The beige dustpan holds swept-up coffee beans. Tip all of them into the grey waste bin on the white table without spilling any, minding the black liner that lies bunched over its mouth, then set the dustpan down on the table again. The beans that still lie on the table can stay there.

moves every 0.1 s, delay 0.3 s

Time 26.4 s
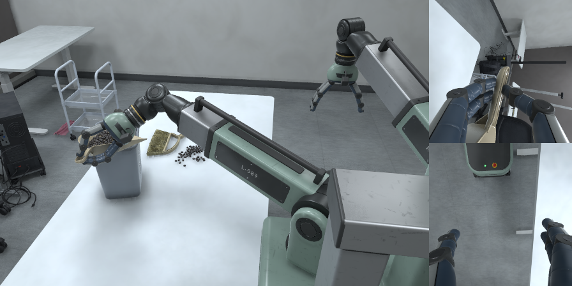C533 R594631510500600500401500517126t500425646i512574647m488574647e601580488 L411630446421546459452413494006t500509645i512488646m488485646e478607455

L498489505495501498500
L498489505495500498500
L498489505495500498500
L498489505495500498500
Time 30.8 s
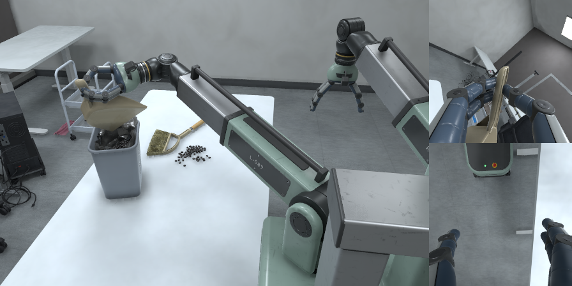C533 R594631510500600500401500517126t500425646i512574647m488574647e601580488 L409596473415507447460427556006t500510645i512488646m488486646e477598486

L513497458517488503500
L518497461516486505500
L520498463515485507500
L521498465514485508500
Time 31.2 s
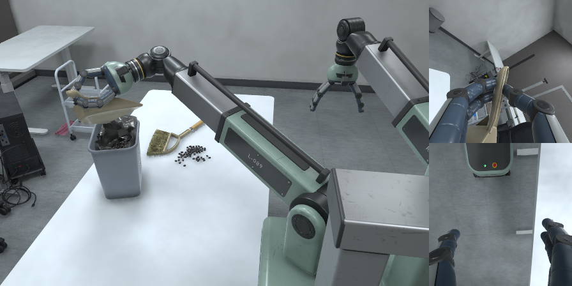C533 R594631510500600500401500517126t500425646i512574647m488574647e601580488 L410595458420519443455418535006t500510645i512488646m488486646e476591476

L522498466514485508500
L523498467513485509500
L524498467513484510500
L525498467512484510500
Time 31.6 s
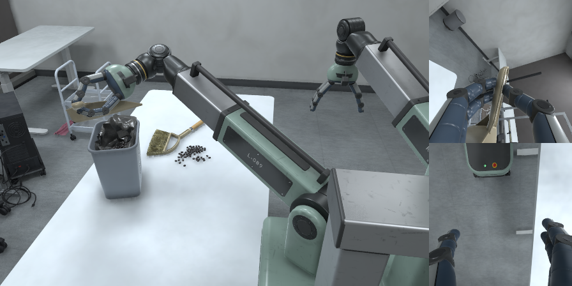C533 R594631510500600500401500517126t500425646i512574647m488574647e601580488 L417595445430524433458410512006t500510645i512488646m488486646e477589469

L526498467511484510500
L528499466510483510500
L530499465509483510500
L533503465508482509500
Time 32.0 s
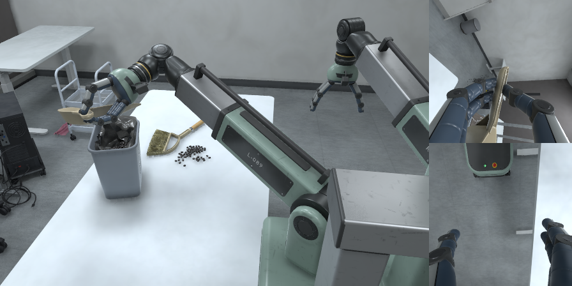C533 R594631510500600500401500517126t500425646i512574647m488574647e601580488 L426595432440527425469405491006t500510645i512488646m488486646e480588463

L534509466506483507500
L532522470504484505500
L528534474502486503500
L523547480501489502500
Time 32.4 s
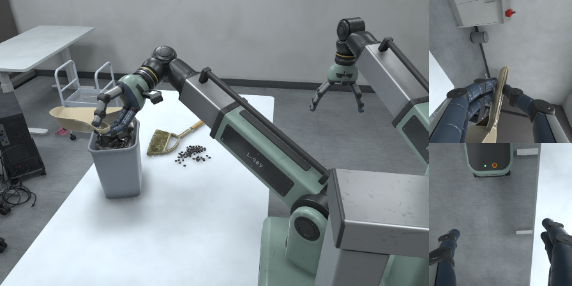C533 R594631510500600500401500517126t500425646i512574647m488574647e601580488 L437596420454529416483404476006t500510645i512488646m488486646e483588456

L518555485501492501500
L515560489501494500500
L513562491501495500500
L511563492501495500500
